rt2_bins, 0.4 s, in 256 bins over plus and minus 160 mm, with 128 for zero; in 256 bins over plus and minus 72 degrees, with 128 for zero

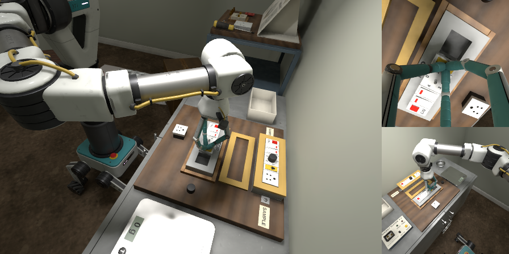R 637 -150 77, 0 0 -100, -100 -5 0, 0, tips 0 -5 197, 5 3 197, -5 3 197. Camera 721 -573 560, -23 69 -69, 93 37 6

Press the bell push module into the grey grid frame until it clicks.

0 88 147 143 127 128 130 164 128 103 130 151 142 130 104 142 130
